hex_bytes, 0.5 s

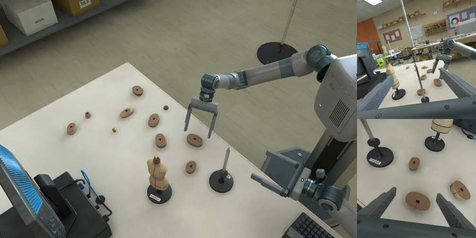R 99 1228 930, -21 81 -55, -94 -1 35, 111. L 326 1030 623, -82 7 57, 58 10 81, 128. Base. Camera 2048, 0 77 64, 100 0 0

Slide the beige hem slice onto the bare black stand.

6F88538417DD80484C220802804802800800800000800800800
